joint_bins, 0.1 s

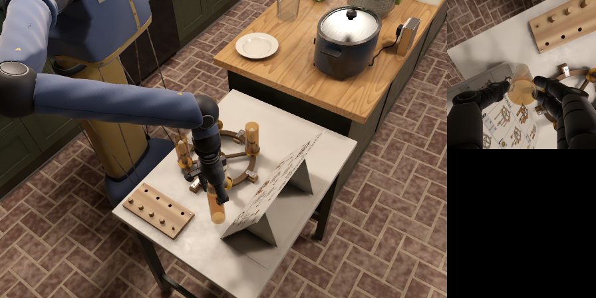R joints 104 51 -124 99 -66 4 -9, 761 -414 187, 1 0 -100, -83 56 -1, 43, tips 0 -33 176, 15 33 178, -15 32 178. Torso joints 842. Base. Camera 1180 -1000 1255, -34 54 -77, 88 46 -7

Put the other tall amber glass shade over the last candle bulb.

134 128 130 133 122 131 132 48 128 128 128 128 128 128 128 128 128 128 128 128 128
